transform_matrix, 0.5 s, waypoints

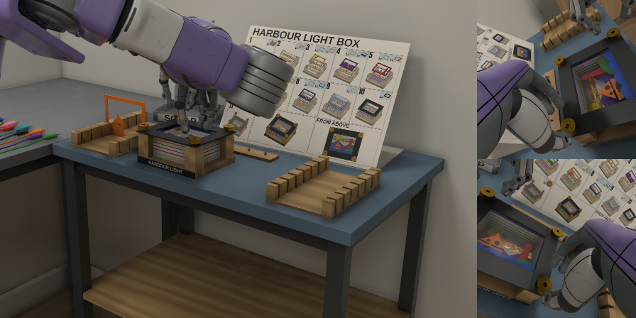R 476 -74 116, 0 0 -100, 99 -14 0, 33, tips 15 22 124, 23 71 126, 6 71 125, -10 41 66. L 595 72 113, 1 -1 -100, -23 97 -1, 34, tips 15 -22 124, 23 -71 126, 6 -71 125, -10 -40 66. Base. Camera -519 -898 503, 77 55 -34, 59 -81 2
right matrix: 0.142 0.990 -0.001 0.476 0.990 -0.142 0.002 -0.074 0.002 -0.001 -1.000 0.116; gripper: 0.033; thumb: 0.015 0.022 0.124; index: 0.023 0.071 0.126; middle: 0.006 0.071 0.125; ring: -0.010 0.041 0.066
left matrix: -0.973 -0.232 0.006 0.595 -0.232 0.973 -0.006 0.072 -0.004 -0.007 -1.000 0.113; gripper: 0.034; thumb: 0.015 -0.022 0.124; index: 0.023 -0.071 0.126; middle: 0.006 -0.071 0.125; ring: -0.010 -0.040 0.066
base: 0.000 0.000 0.000

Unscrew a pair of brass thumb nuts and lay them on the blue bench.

right matrix: 0.151 0.989 -0.001 0.476 0.989 -0.151 0.002 -0.073 0.002 -0.001 -1.000 0.092; gripper: 0.027; thumb: 0.015 0.026 0.124; index: 0.023 0.066 0.126; middle: 0.006 0.066 0.125
left matrix: -0.971 -0.240 0.006 0.595 -0.240 0.971 -0.006 0.073 -0.004 -0.007 -1.000 0.092; gripper: 0.028; thumb: 0.015 -0.026 0.124; index: 0.023 -0.066 0.126; middle: 0.006 -0.066 0.125; ring: -0.010 -0.040 0.065
